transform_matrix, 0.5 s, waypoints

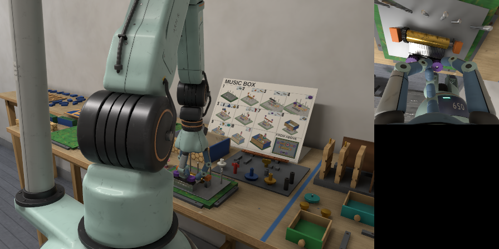R 327 131 60, 0 0 -100, -30 -95 0, 21, tips 0 -18 145, 19 8 146, -14 -10 138. Base. Camera -289 -337 466, 75 59 -30, 62 -78 1
matrix: 0.954 -0.299 -0.003 0.327 -0.299 -0.954 0.005 0.131 -0.004 -0.003 -1.000 0.060; gripper: 0.021; thumb: 0.000 -0.018 0.145; index: 0.019 0.008 0.146; middle: -0.014 -0.010 0.138
base: 0.000 0.000 0.000

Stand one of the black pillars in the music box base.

matrix: 0.955 -0.295 -0.005 0.326 -0.295 -0.956 0.003 0.131 -0.006 -0.002 -1.000 0.072; gripper: 0.034; thumb: 0.000 -0.025 0.146; index: 0.022 0.013 0.147; middle: -0.021 0.012 0.147
